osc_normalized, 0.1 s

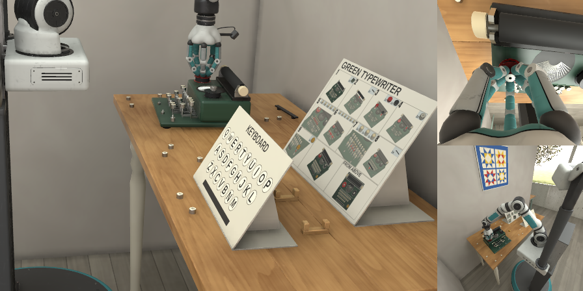R 552 254 122, 1 0 -100, -79 -61 -1, 16, tips 0 -16 147, 16 -5 147, 10 13 148, -10 13 147, -15 -5 147. Base. Camera 29 -1715 580, 27 90 -33, 96 -27 7

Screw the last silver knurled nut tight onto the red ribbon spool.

[-0.004, 0.003, -0.001, 0.000, 0.000, 0.256, 0.78, 0.000, -0.010, -0.004, 0.006, -0.004, -0.003, 0.005, 0.006, -0.001, 0.000, 0.000, 0.000, -0.008, -0.001, -0.001, 0.000, 0.000, 0.000]
